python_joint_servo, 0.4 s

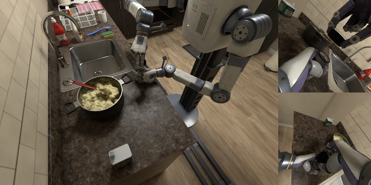R joints 82 39 -85 126 -118 63 -140, 439 -16 165, 0 1 -100, 63 78 1, 37, tips 15 20 124, 24 72 125, 6 72 125, -10 42 56, -22 41 51. L joints 0 13 -53 108 -66 -39 156, 467 -66 59, 59 -80 -14, -81 -59 -5, 0, tips 16 -39 120, 21 -52 122, 4 -45 121, -12 -48 121, -27 -63 109. Torso joints 794. Camera 680 530 648, -23 -57 -79, -92 39 -2
right.servo_j([1.434, 0.687, -1.491, 2.196, -2.063, 1.101, -2.441])
right.gripper.move(0.037)
right.move_thumb(0.015, 0.020, 0.124)
right.move_index(0.024, 0.072, 0.125)
right.move_middle(0.006, 0.072, 0.125)
right.move_ring(-0.010, 0.042, 0.056)
right.move_little(-0.022, 0.041, 0.051)
left.servo_j([-0.007, 0.235, -0.917, 1.892, -1.150, -0.689, 2.719])
left.gripper.move(0.000)
left.move_thumb(0.016, -0.039, 0.120)
left.move_index(0.021, -0.052, 0.122)
left.move_middle(0.004, -0.045, 0.121)
left.move_ring(-0.012, -0.048, 0.121)
left.move_little(-0.027, -0.063, 0.109)
torso.move(0.794)

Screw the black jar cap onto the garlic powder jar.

right.servo_j([1.385, 0.729, -1.517, 2.206, -2.127, 1.071, -2.435])
right.gripper.move(0.022)
right.move_thumb(0.019, 0.058, 0.111)
right.move_index(0.022, 0.052, 0.120)
right.move_middle(0.006, 0.053, 0.118)
right.move_little(-0.021, 0.041, 0.051)
left.servo_j([-0.008, 0.233, -0.917, 1.886, -1.161, -0.687, 2.730])
left.move_thumb(0.018, -0.064, 0.109)
left.move_index(0.020, -0.039, 0.117)
left.move_middle(0.004, -0.044, 0.120)
left.move_ring(-0.011, -0.046, 0.120)
left.move_little(-0.028, -0.061, 0.109)
